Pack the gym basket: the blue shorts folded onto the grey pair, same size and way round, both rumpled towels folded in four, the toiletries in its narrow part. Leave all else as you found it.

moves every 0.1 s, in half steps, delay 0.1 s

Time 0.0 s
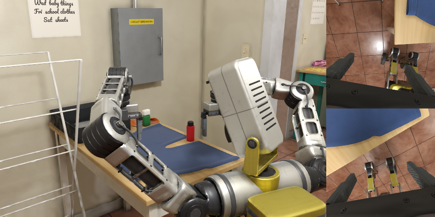C517 R554614536500600500594500535110e624572523 L466602486500600500593500536110e467568417

hold
R500498500 L500498500
R500490500e500490500 L500490500e500490500
R500480500e500478500 L500480500e500478500
R500470500e500468500 L500470500e500468500
R500462500e500462500 L500462500e500462500
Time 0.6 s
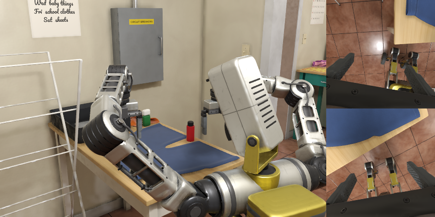C517 R554612536500600500594500535110e624570523 L466599486500600500593500536110e467566417

R500454500e498458500 L500454500e502458500
R500450500e498458498 L500450500e502456502
R500452500e498458498 L500452500e502458502
R500456500e500460500 L500456500e500460500
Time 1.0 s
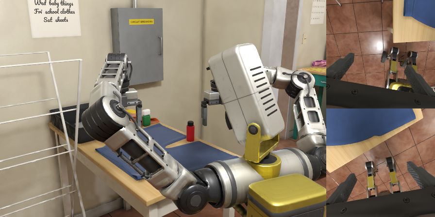C517 R554602536500600500594500535110e624561523 L466589486500600500593500536110e468557418

R500460500e500460500 L500460500e500460500
R500464500e500460500 L500462500e500460500
R500462500e500460500 L500462500e500460500
R500460500e500460502 L500462500e500460500
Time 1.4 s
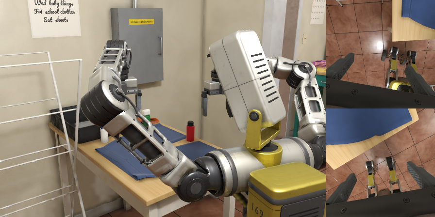C517 R554593536500600500594500535110e624552523 L466580486500600500593500536110e468548418

R500458500e500460500 L500460500e500460500
R500462500e500460500 L500460500e500460500
R500460500e500460500 L500460500e500460500
R500462500e500460500 L500462500e500460500
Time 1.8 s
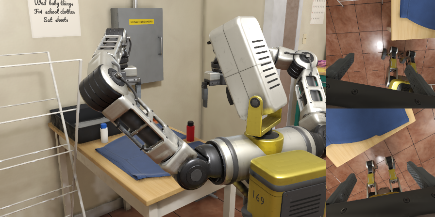C517 R554584536500600500594500535110e624543523 L466571486500600500593500536110e468539418

R500460500e500460500 L500460500e500460500
R500462500e500460502 L500462500e498460500
R500458500e500458500 L500460500e500458500
R500460500e500460500 L500460500e500460500
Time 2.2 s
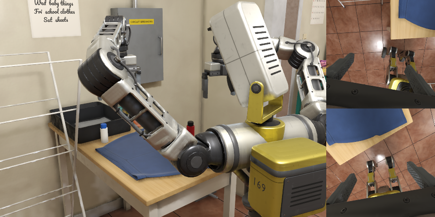C517 R554575536500600500594500535110e624534523 L466563486500600500593500536110e468530418

R500460500e500460500 L500458500e500460500
R500460500e500460500 L500460500e500460500
R500460500e500460500 L500460500e500460500
R500462500e500460500 L500460500e500460500
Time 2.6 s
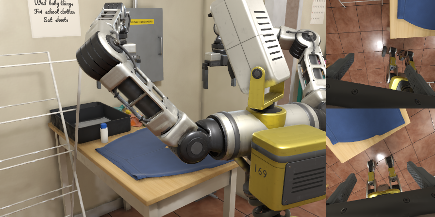C517 R554566536500600500594500535110e624526523 L466554486500600500593500536110e468521418

R500464500e502460500 L500462500e498460500
R500468500e502462502 L500470500e496462497
R500478500e502470502 L500480500e496470497
R500490500e502484502 L500488500e498484500
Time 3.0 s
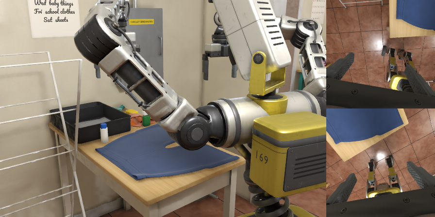C517 R554558536500600500594500535110e624517523 L466546486500600500593500536110e468513418

L500496500
hold
hold
hold
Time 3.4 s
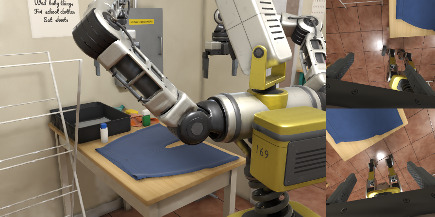C517 R554557536500600500594500535110e624515523 L466544486500600500593500536110e467511417

R520476515512498504500 L510482526512500504500e496502510
R541454533523496510500 L519466549523500508500e502496516
R553444537526496512500 L525460559527500510500e505492517
R551446536526496512500 L525460559528500512500e503494519
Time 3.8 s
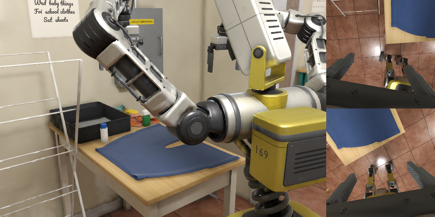C517 R558552540497600508593500537110e629514521 L468541492497600508593499535110e467511419

R547446536529494511500 L521460558529500511500e503496519
R547446536529494511500 L521460558529500509500e501496520
R549446536527496510500 L523458558529500511500e503496523
R549446538527496510500 L523458558529500511500e502496525
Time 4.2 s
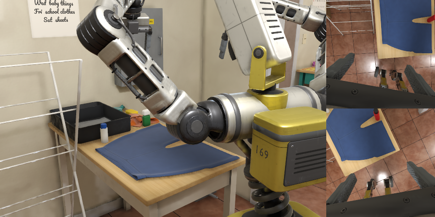C517 R571539549486594531591501541110e642513517 L473531506488594532593500536110e468509424

R549444538526496512500 L523460558527500510500e504496525
R545448533525496510500 L520462552525500508500e502498525
R529468521515498506500 L513476532517502505500e500500516
L504492511e499500504
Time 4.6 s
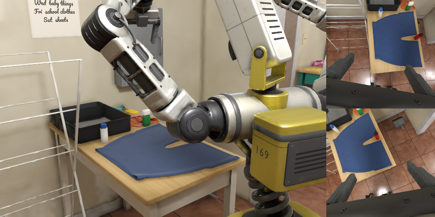C517 R580528556478586546590500543110e653516513 L478523517482586547593500536110e469508429

Le498500500
hold
hold
hold
R509538483491502495500 L508540487494498499500
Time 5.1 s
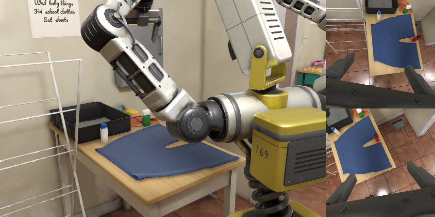C517 R581527557477585548590500543110e654516513 L478522518482585550594500535110e468509430

R518576464479502491500 L518578472486498496500
R523590459475502490500 L523592467485500494500
R523588459475502490500e521524505 L525592467485500494500
R523588459473504490500e520522503 L523594467485500494500
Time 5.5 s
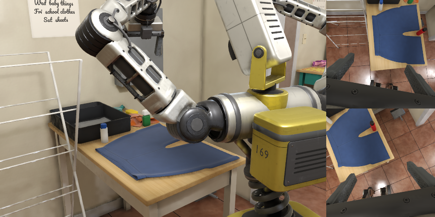C517 R584540551482591538591500542110e658520515 L482536514484589543593500536110e465511427

R523588459473504490500e517524507 L523592467484500496500
R521588459475502490500e517528509 L523592469484500496500
R521586459475502490500e515528510 L525592469485500494500
R523586459476502488500e513528510 L523592469485500494500
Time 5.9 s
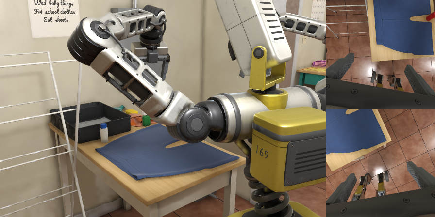C517 R589559542490597520592501540110e662526516 L487556507487593533593501536110e461516425

R523586459476502488500e513528510 L523590469485502494500
R523586459473504490500e510528512 L523590467485500494500
R523584459473504490500 L523592467486500496500
R523584459475502490500 L523592467486500496500
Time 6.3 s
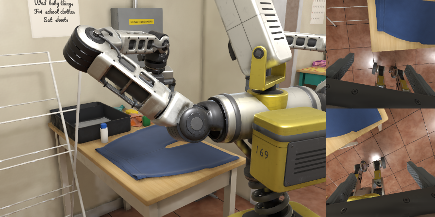C517 R594579533499600501593501538110e665532518 L492576500491597522593500536110e458519427

R521584459475502490500 L523590469485500494500e489516529
R521584459475502490500 L525590469485500494500e490516537
R520578463477502490500 L523584471487500494500
R514546476487502494500 L515550482492500497500
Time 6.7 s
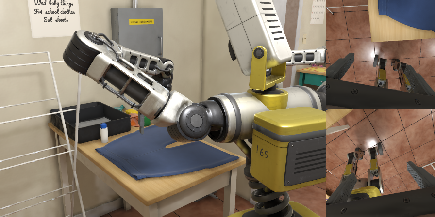C517 R599597524507598482593500536110e666539521 L498597493495599512593500536110e456522433

R505514491 L505516493
hold
hold
hold
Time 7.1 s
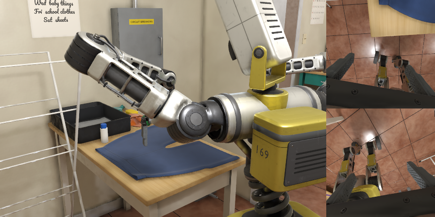C517 R601603520509597476594500535110e666542522 L500603490496600508593500536110e456523436

hold
hold
L500500502
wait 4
L502498500500498498500
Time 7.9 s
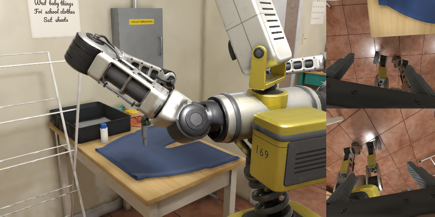C517 R601603521509597477594500535110e666542522 L499603491497600508593500536110e456523436

L508498501501494492500
L514498502502488486500e498502488
L519496505503484480500e498500484
L525490508506480475500e497502479
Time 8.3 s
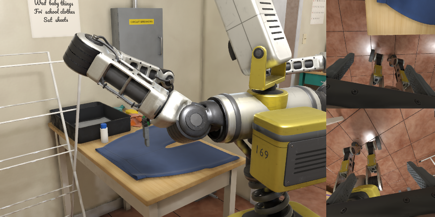C517 R601603520509597476594500535110e666542522 L502603491503599509591493542110e455523435

L531486511507474471500e494506475
L534482513506468464500e494508473
L537474522508464459500e493512469
L538464530509460453500e491514466
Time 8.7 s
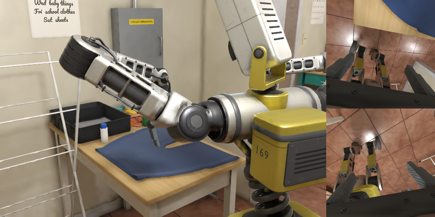C517 R601603520509597476594500535110e666542522 L508600493521596516578473556110e455524430

L537454536510456447500e492516462
L534442544511450441500e490520460
L525428550512446435500e490524460
L511416558513444431500e490528460
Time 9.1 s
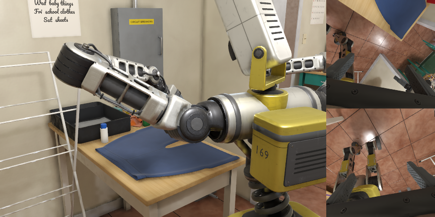C517 R601603521509597477594500535110e666542522 L516588503551577539532441574110e453528422

L494408562511440427500e490534460
L474400565510438421500e490538462
L450396563509436414500e489542464
L424400559508434410500e489546466
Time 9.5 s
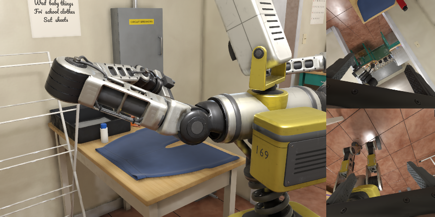C517 R601603520509597476594500535110e666542522 L513567516559538571460438567110e451534413

L401408551506434406500
L380426542505434404500
L364452531503434401500e489556482
L357482520499434399500e487562490
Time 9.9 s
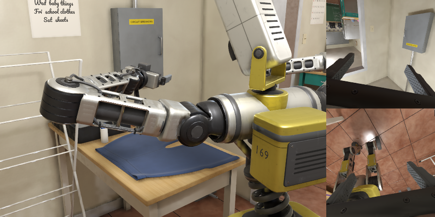C517 R601603521509597476594500535110e666542522 L489549526529500596405488529110e449544407

L357516510494436398500e488558496
L366550500487440399500e490558500
L386580488483442400500e491558509
L412608480479444400500
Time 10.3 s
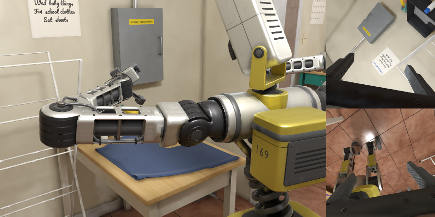C517 R601603521509597477594500535110e666542522 L460555528481502598422560484110e446557405

Re500502500 L437624474473444399500e492554525
Re498492500 L462620472475446401500e489550531
L483596477482450408500e491534535
L491568482490452418500e493522531
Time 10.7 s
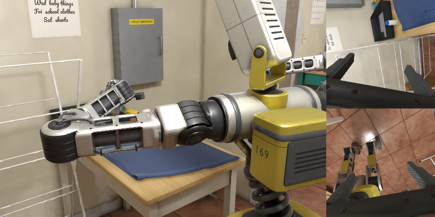C517 R601603521509597476594500535110e666541522 L448580522460542581496588453110e445568410

L496542487497454425500e494508525
L500532490499454431500e494504523
L504526490498454437500e494502523
L510524489497454443500e496498528
